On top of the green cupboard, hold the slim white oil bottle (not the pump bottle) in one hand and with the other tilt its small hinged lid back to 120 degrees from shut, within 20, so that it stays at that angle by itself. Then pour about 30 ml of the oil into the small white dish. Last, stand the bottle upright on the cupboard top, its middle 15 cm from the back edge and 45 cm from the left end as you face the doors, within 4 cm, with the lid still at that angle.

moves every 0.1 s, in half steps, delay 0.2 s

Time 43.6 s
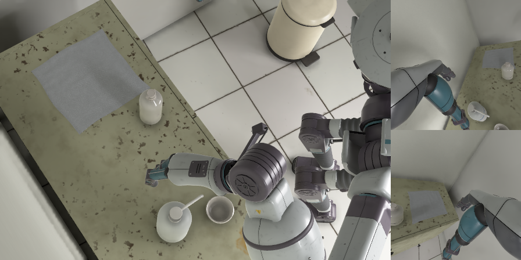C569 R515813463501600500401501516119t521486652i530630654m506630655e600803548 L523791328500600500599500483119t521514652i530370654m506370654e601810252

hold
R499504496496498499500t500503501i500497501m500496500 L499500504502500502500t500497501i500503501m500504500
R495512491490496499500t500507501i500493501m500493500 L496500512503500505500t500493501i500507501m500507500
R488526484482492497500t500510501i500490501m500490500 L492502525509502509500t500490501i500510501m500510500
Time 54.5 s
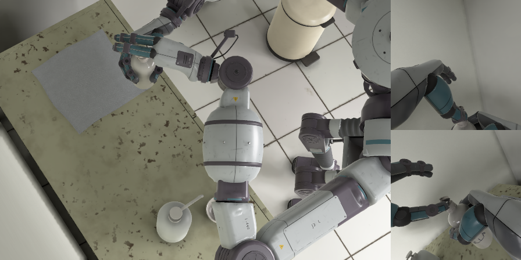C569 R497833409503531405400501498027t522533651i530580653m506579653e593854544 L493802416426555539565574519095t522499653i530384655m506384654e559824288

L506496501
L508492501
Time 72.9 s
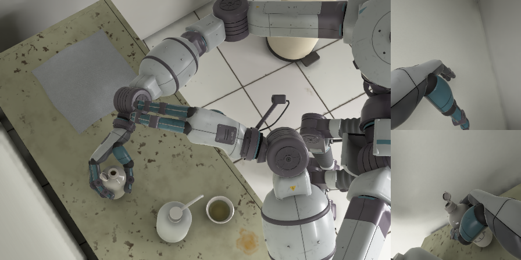C569 R482868340534528410406500465026t519533651i531580653m506580653e564872482 L509756354426555539564574519119t521514652i530372654m506370655e602816251

R500508500e502502500 L500500500
hold
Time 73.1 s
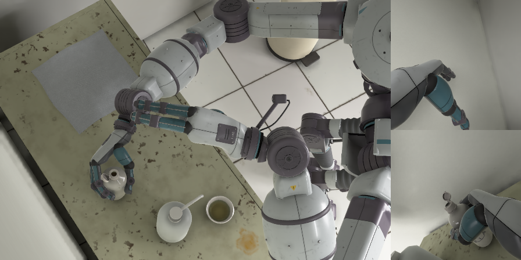C569 R482870340534528410406500465026t520533651i531580653m506580653e565873482 L509756354426555539564574519119t521514652i530372654m506370655e602816251

hold
hold
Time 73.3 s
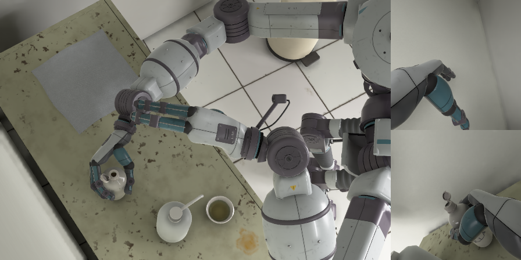C569 R482870340534528410406500465026t520533651i531580653m506580653e565873482 L509756354426555539564574519119t521514652i530372654m506370655e602816251

hold
R500504500t502515497i499490498m500496499
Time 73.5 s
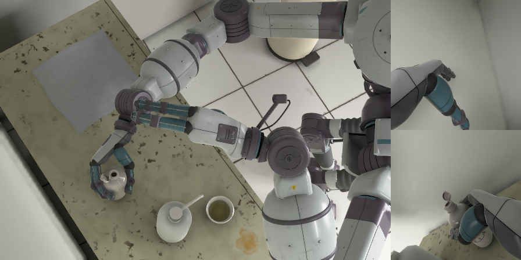C569 R482870340534528410406500465026t521533651i531580653m506580653e565873482 L509756354426555539564574519119t521514652i530372654m506370655e602816251

Rt500501500i500499500m500499500
Rt500499500i500501500m500501500
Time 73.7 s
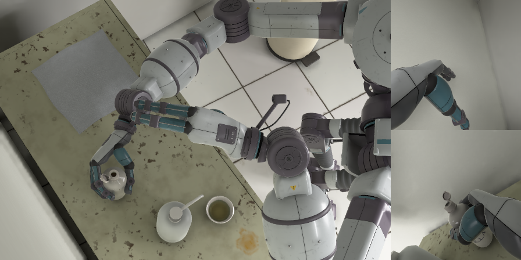C569 R482870340534528410406500465027t521533651i531580653m506580653e565873482 L509756354426555539564574519119t521514652i530372654m506370655e602816251

R500504500
Rt500501500m500501500
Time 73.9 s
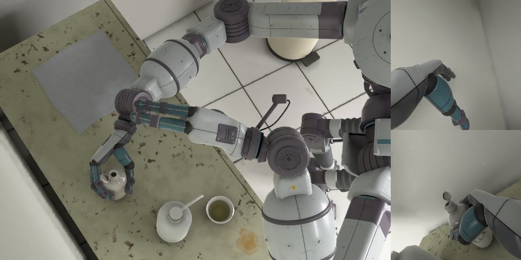C569 R482870340534528410406500465030t521530652i531582653m506581654e565873482 L509756354426555539564574519119t521514652i530372654m506370655e602816251

Rt499500500i500500499m500501500
Rt499497500i500503500m500505500
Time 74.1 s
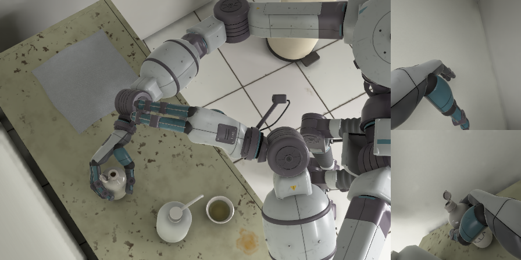C569 R482871340534528410406500465031t521530651i531582653m506581654e565873482 L509756354426555539564574519119t521514652i530372654m506370655e602816251

Rt500490501i500512501m500512500
Rt500484501i499518501m500515500
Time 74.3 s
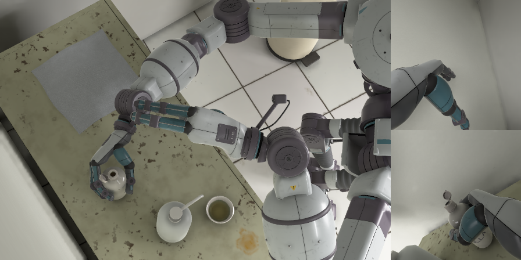C569 R482871340534528410406500465033t521529652i531583653m506583654e565873482 L509756354426555539564574519119t521514652i530372654m506370655e602816251

Rt501485501i499516501m500515501
Rt501487501i499512501m500513501
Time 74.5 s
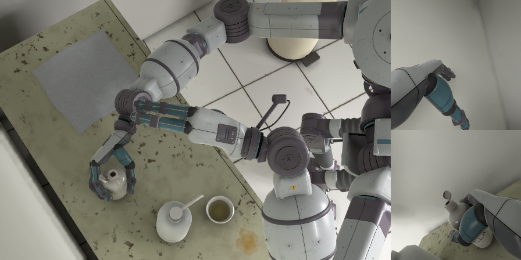C569 R482871340534528410406500465051t521521652i531593654m506592654e565873482 L509756354426555539564574519119t521514652i530372654m506370655e602816251

Rt501489501i500510501m500512501
Rt500489500i500510500m500512500
